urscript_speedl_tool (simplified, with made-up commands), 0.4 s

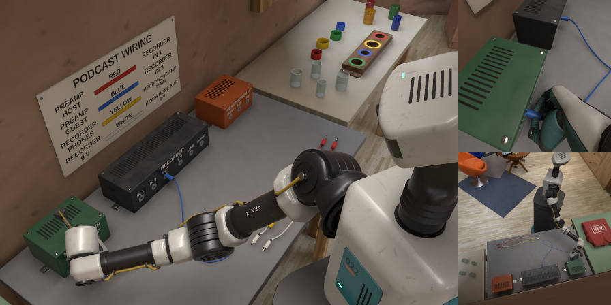R -418 1075 722, -58 81 -8, 51 43 75, 2, tips 15 35 105, 18 58 108, 6 45 62, -10 43 56, -22 42 51. Base. Camera 1106, 0 67 74, 100 0 0

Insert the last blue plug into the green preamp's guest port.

speedl(in_tool([-0.023, -0.019, -0.050, 0.00, 0.00, 0.00]), a=5)
rq_move(231)
set_thumb([-0.003, -0.015, 0.001])
set_index([-0.003, 0.020, 0.001])
set_middle([0.000, 0.000, 0.000])
set_ring([0.001, 0.001, 0.003])
set_little([0.000, 0.000, 0.000])
set_base([0.001, -0.002, -0.001])
